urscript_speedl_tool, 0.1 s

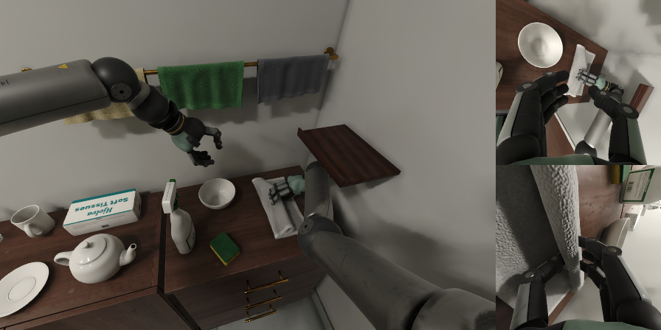R 109 660 527, -79 61 -8, -59 -79 -16, 18, tips 0 -23 144, 23 3 148, 0 13 146, -23 4 148. L -109 386 490, 43 83 36, 72 -55 42, 30, tips 0 24 145, 23 -23 147, 0 -23 147, -23 -23 147. Base. Head -8 42. Camera 707, 0 67 74, 100 0 0

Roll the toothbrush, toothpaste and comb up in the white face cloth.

speedl(in_tool([-0.009, -0.017, 0.018, 0.00, 0.00, 0.00]), a=5) # right
rq_move(249) # right
set_thumb([0.000, 0.000, 0.000]) # right
set_index([0.000, 0.000, 0.000]) # right
set_middle([0.000, 0.000, 0.000]) # right
set_ring([0.000, 0.000, 0.000]) # right
speedl(in_tool([0.000, 0.000, 0.000, 0.00, 0.00, 0.00]), a=5) # left
rq_move(194) # left
set_thumb([0.000, 0.000, 0.000]) # left
set_index([0.000, 0.000, 0.000]) # left
set_middle([0.000, 0.000, 0.000]) # left
set_ring([0.000, 0.000, 0.000]) # left
set_base([0.000, 0.000, 0.00])
set_head([0.00, 0.00])
